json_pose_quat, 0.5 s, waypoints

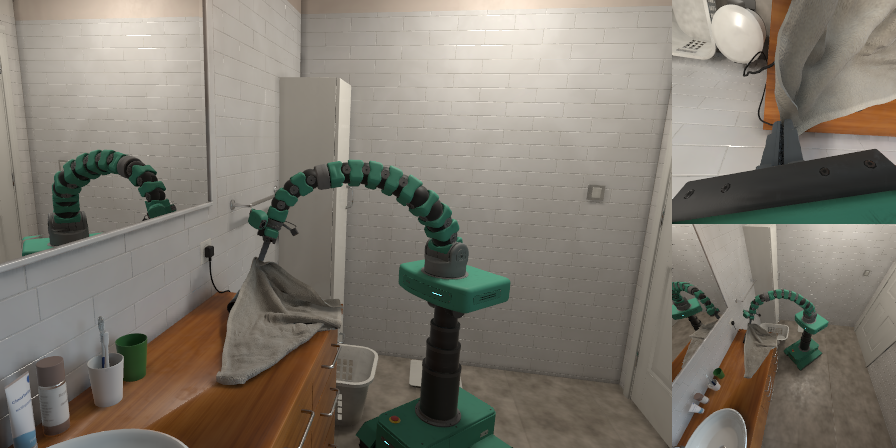R 690 -309 343, 30 -13 -94, 39 92 0, 3. Camera 1345 1153 799, -55 -81 -20, -83 55 3
{"arm": {"position": [0.690, -0.309, 0.343], "rotation": [0.164, 0.196, 0.966, -0.034], "gripper": 0.003}}

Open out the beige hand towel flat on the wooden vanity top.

{"arm": {"position": [0.677, -0.354, 0.292], "rotation": [0.153, 0.231, 0.960, -0.041], "gripper": 0.000}}
